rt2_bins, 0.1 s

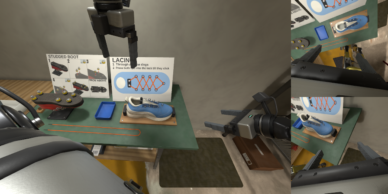R 460 -113 177, 36 65 -67, 87 -50 -3, 110. L 349 266 396, 4 4 -100, -7 -100 -4, 110. Base. Head 28 45. Camera 112 39 531, 62 34 -70, 48 -88 0

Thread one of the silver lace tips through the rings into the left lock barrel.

0 128 128 128 128 128 128 0 130 139 128 130 127 124 0 128 128 128 128 128
